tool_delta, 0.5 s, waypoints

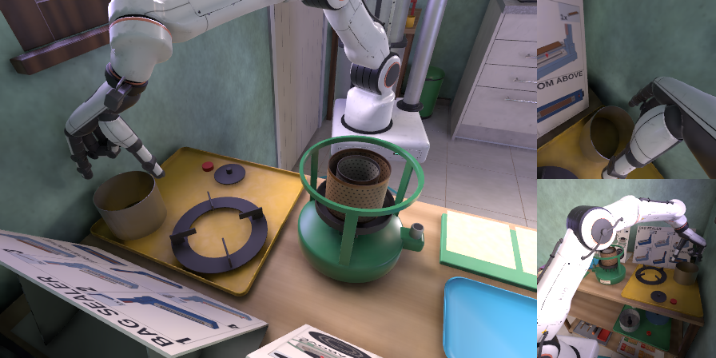R -332 375 483, 2 100 1, -100 1 7, 94, tips 21 -12 176, 22 145 177, 9 62 106, -14 57 93, -30 55 84. Base. Camera 527, -4 65 76, 100 6 0

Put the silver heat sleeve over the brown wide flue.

R500511511498501500499t500501501i500500500m500499499r500500500l500500500 B501500500
